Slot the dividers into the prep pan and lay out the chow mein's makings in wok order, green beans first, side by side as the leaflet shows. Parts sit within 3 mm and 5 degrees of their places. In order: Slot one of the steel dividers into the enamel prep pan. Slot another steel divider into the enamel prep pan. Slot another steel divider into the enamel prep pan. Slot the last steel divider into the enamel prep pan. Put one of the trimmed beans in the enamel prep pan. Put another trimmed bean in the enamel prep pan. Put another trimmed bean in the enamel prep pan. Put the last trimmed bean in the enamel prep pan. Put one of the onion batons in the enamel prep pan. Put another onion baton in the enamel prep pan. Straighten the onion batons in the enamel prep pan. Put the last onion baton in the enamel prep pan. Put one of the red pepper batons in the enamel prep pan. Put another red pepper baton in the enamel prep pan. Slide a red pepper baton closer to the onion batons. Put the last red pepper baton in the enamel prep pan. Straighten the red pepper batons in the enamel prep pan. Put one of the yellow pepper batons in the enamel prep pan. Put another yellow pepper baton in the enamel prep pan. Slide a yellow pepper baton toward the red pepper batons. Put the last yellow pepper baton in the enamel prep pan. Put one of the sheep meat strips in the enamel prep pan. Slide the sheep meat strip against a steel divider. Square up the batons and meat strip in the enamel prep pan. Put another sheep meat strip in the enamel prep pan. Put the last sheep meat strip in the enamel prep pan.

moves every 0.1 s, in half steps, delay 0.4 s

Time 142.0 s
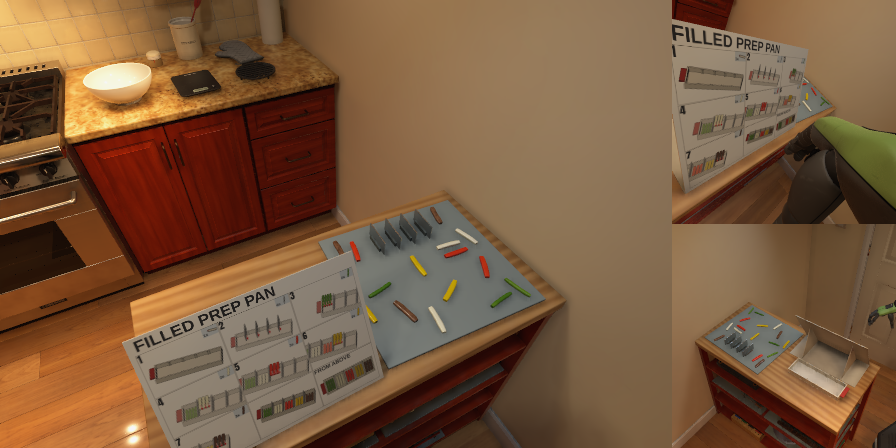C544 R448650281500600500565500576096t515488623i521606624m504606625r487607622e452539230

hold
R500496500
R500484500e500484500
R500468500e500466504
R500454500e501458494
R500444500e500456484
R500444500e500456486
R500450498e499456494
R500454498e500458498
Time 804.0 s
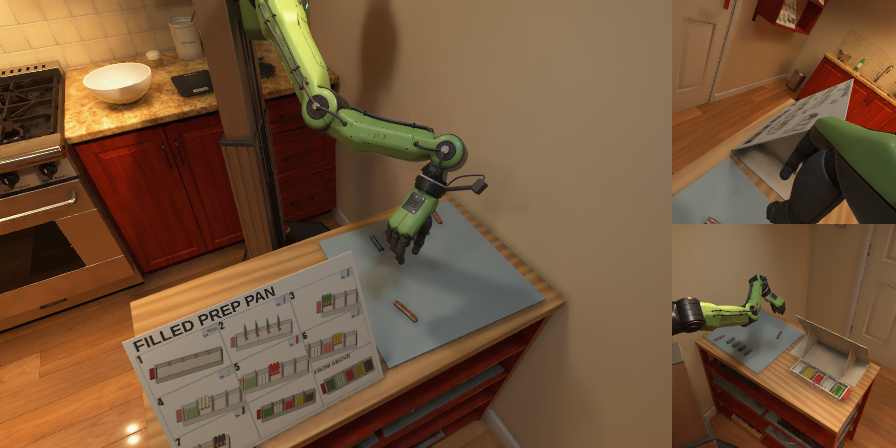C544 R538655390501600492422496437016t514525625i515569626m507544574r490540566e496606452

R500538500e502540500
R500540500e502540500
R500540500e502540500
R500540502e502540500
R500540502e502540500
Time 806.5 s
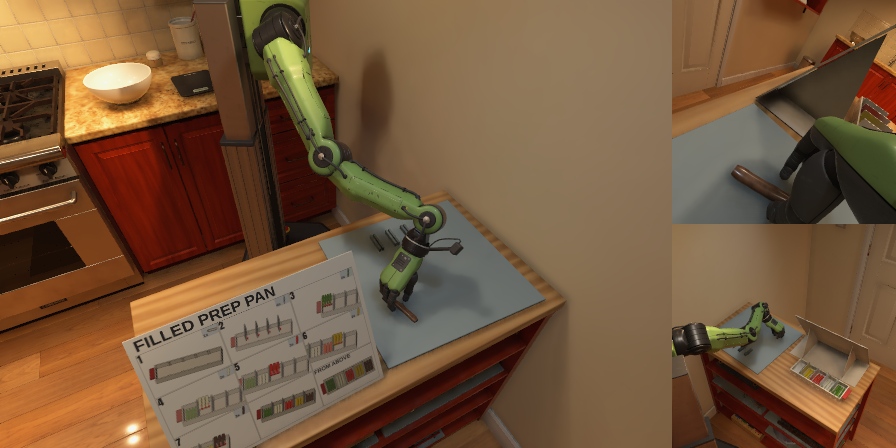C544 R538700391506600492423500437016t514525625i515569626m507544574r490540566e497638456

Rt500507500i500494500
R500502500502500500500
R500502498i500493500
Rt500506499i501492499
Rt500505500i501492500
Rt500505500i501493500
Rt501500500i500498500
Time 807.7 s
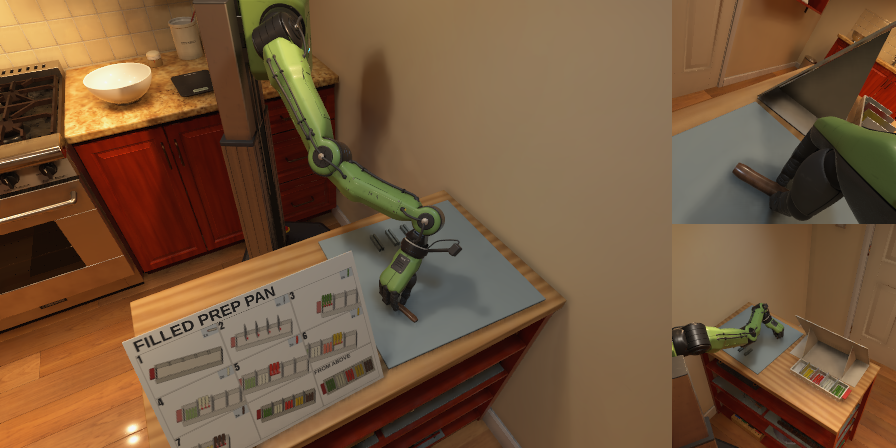C544 R538701390506600493423500436002t515534625i516559626m507544574r490540566e497638456

Rm500500497
Rm500500497r500500497
hold
Rm500500497r500501498
hold
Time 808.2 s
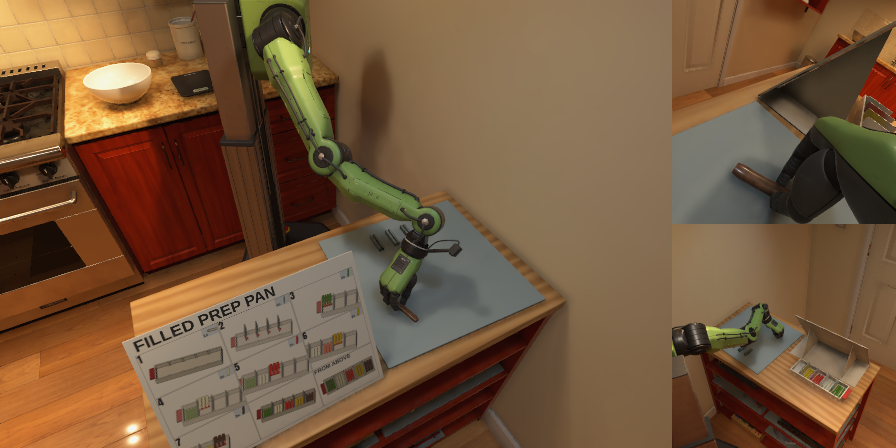C544 R538701391506600493423500436001t515535624i516557625m507544570r490540562e497638456

hold
R500492500m500501498r500501499e500492500
R500478500e500478500
R500462500e500464500
R500450502e500456498
R500444502e498454498
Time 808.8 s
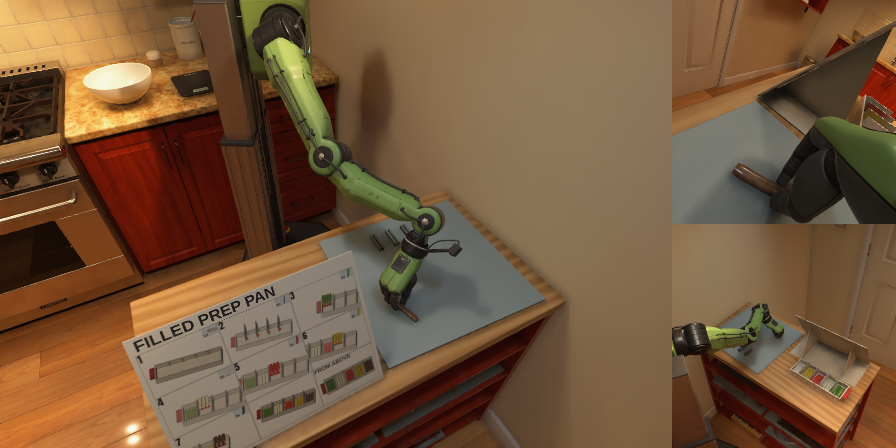C544 R538700391506600493423500436001t515535624i516558625m507544565r490541558e497637456

R498450500e498456498
R498454500e500456500
R500458502e500456500
R500456502e500456500
R500458502e500456500
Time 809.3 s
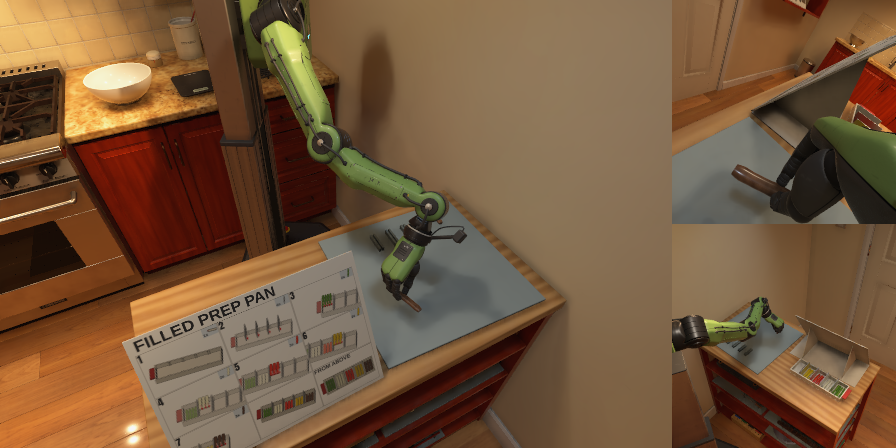C544 R538687390506600493423500436001t515535624i516558625m507545564r490542558e497626455

R500468500e502460502
R500486500e502478502
hold
hold
hold
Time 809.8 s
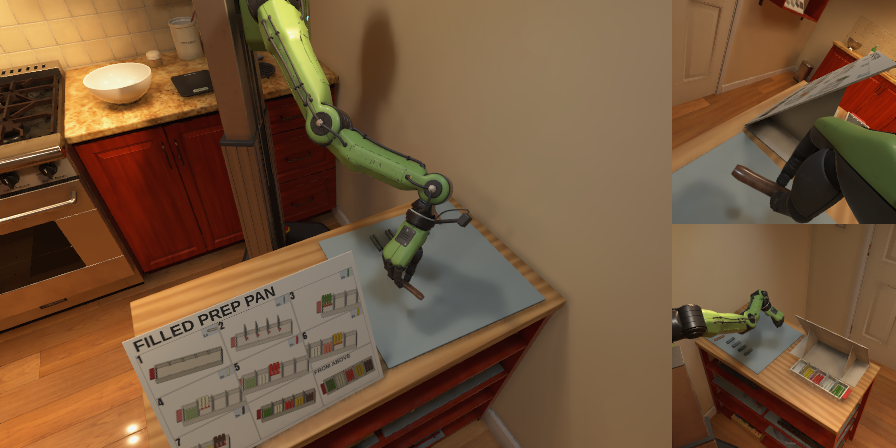C544 R538676391506600493423500436001t515535624i516558625m507545564r490542558e497614456

hold
R496498500500496502500
R490498499500492504500
R484498496499486508500
R482498496499480510500
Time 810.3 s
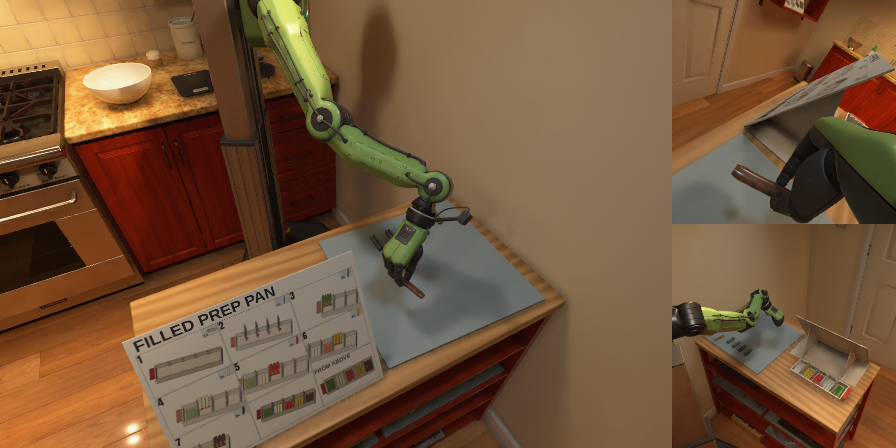C544 R538676390506600493423500436001t515535624i516558625m507545564r490542558e497613456

R480498498498474514500t502508498
R478498498498468514500
R478498500496466514500
R482498502495466511500
R484498502493466511500
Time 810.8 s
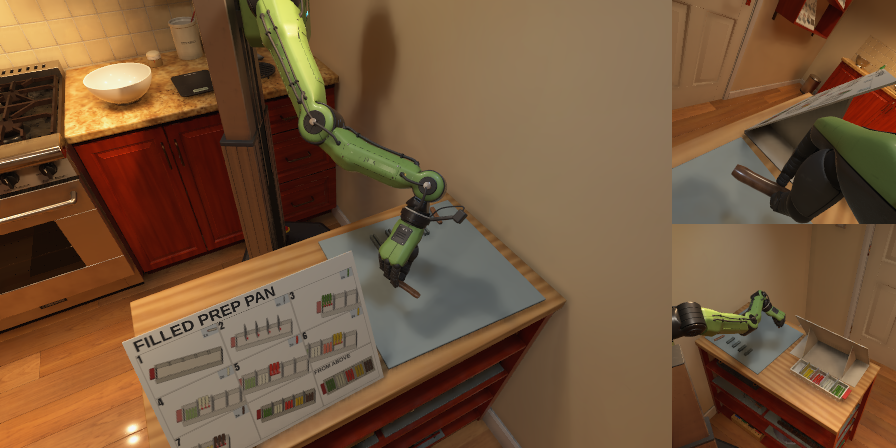C544 R534676390499600492434494425001t515535624i516558625m507545564r490542558e490616454

R486498502493466509500
R488500503493466507500
R488500503493466507500
R489500505493466507500
R491500507493466505500
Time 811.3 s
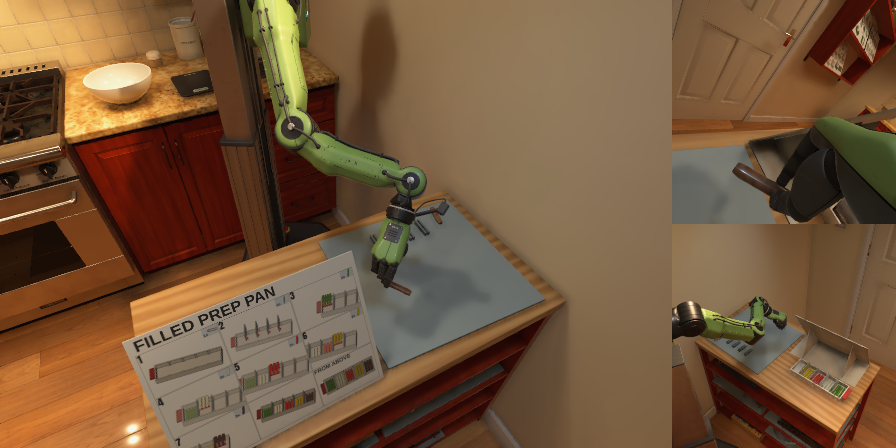C544 R528675389491598485463482409001t516535624i516558625m507545564r490542558e476618452

R491498507493464505500
R491498507495464508500
R492498503495466508500
R492498499495466508500
R492500503497464508500
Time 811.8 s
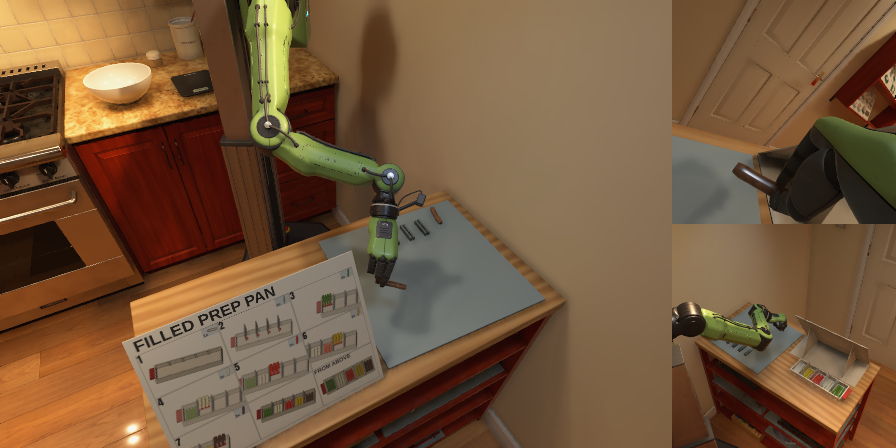C544 R525675390491596475496474403001t516535624i516558625m507545564r490542558e461615449

R493500509497464508500
R494502513499466508500
R494502513499466510500
R493500509499466512500
R491498505499466512500
